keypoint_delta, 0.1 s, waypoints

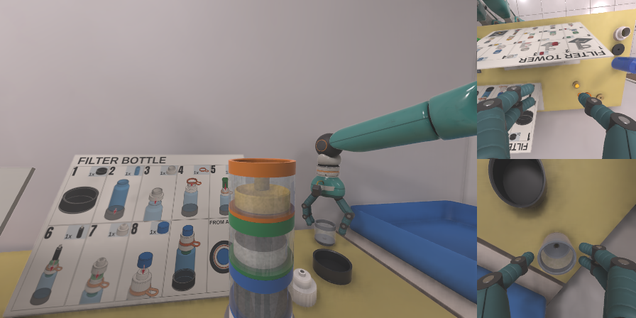R 260 226 462, -1 100 0, -70 -1 71, 69, tips 0 -44 145, 12 42 147, -12 43 147. L -477 -58 146, 1 100 0, -100 1 1, 67, tips 0 43 145, 12 -42 146, -12 -42 147. Base. Camera 282, 0 7 100, 100 0 0

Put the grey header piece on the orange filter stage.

R500499500492500507507500492t500505500i500495500m500495500 L501499499525501502475501502t500487500i500513500m500512500 B500500500
